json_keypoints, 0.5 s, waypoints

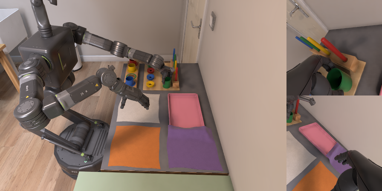R 531 -263 211, 0 0 -100, 97 26 0, 96, tips 15 -12 123, 21 106 124, 4 106 125, -13 107 122, -28 104 102. L 667 149 58, -1 0 -100, -47 -88 0, 46, tips 15 -15 125, 24 -77 125, 6 -75 125, -10 -40 60, -21 -40 54. Base. Camera 696 -934 891, -13 73 -67, 99 14 -4
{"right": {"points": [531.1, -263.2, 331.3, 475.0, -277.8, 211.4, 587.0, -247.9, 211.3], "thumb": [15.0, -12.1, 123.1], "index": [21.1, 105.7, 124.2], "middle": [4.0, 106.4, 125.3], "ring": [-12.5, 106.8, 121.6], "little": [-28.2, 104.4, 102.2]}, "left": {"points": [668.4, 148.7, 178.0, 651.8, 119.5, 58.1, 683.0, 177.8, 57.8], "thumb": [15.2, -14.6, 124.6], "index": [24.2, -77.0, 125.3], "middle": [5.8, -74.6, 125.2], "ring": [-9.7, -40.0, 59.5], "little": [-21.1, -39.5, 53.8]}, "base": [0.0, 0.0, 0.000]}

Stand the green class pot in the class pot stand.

{"right": {"points": [531.1, -262.8, 331.4, 474.9, -277.6, 211.4, 587.0, -247.7, 211.4], "thumb": [14.9, -12.0, 123.1], "index": [21.1, 105.6, 124.3], "middle": [3.9, 106.3, 125.3], "ring": [-12.6, 106.7, 121.6], "little": [-28.2, 104.3, 102.2]}, "left": {"points": [650.0, 150.3, 221.2, 636.2, 128.0, 101.3, 661.8, 173.0, 101.1], "thumb": [16.8, -36.5, 120.6], "index": [22.9, -65.3, 123.4], "middle": [5.8, -63.1, 122.1], "ring": [-9.7, -41.8, 56.0], "little": [-21.2, -40.9, 51.6]}, "base": [0.0, -0.2, 0.000]}
